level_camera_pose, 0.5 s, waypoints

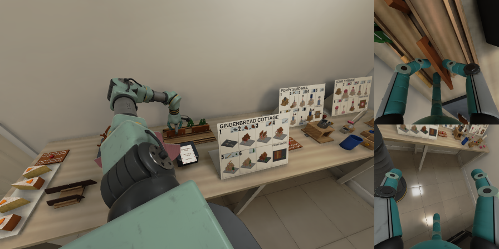R 376 194 -338, 30 65 70, 92 0 -39, 142, tips 0 -82 147, 71 41 147, -71 41 147. L -77 582 626, 0 100 0, 22 0 -98, 27, tips 0 22 146, 19 -11 146, -19 -11 147. Base. Head 62 40. Camera 1447, 0 64 76, 100 0 0
R594549166530565570592500461142t500500500i500500500m500500500 L481645407500600500522500402027t500500500i500500500m500500500 B500500500 E500500

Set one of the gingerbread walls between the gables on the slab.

L481646407500600500522500402018t500496500i497502500m504502500
